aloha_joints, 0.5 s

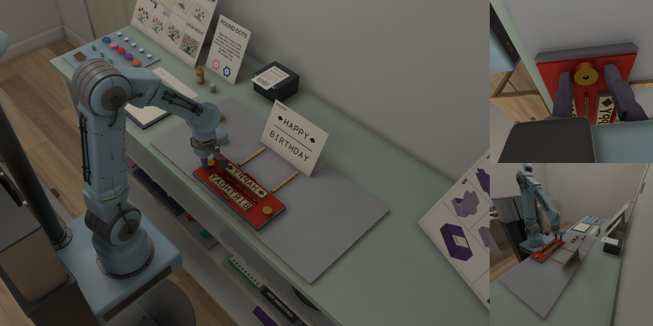R joints -8 4 -11 135 -11 48 -112, 370 -13 45, 0 0 -100, 100 10 0, 37. Torso joints 343. Camera -190 -774 1087, 46 49 -74, 73 -68 0
[-0.144, 0.077, -0.193, 2.350, -0.197, 0.832, -1.950, 0.51, 0.343]

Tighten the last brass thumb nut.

[-0.054, 0.093, -0.137, 2.327, -0.201, 0.838, -2.783, 0.51, 0.343]
